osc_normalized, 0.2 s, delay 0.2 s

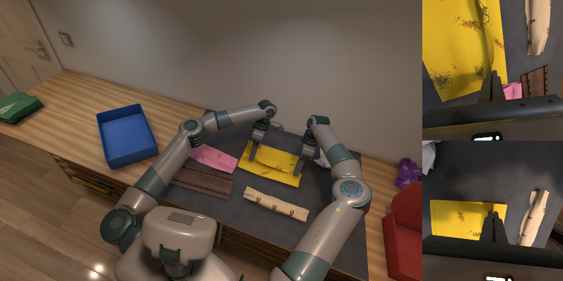R 693 -206 946, -31 -3 -95, -94 -10 31, 3. L 670 9 947, -31 -3 -95, -94 -10 31, 2. Base. Camera -41 -122 1820, 60 30 -74, 49 -87 3

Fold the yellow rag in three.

[0.003, 0.001, -0.006, 0.000, 0.000, 0.000, 0.92, 0.005, 0.001, -0.006, 0.001, 0.020, -0.001, 1.00, 0.000, 0.000, 0.000]
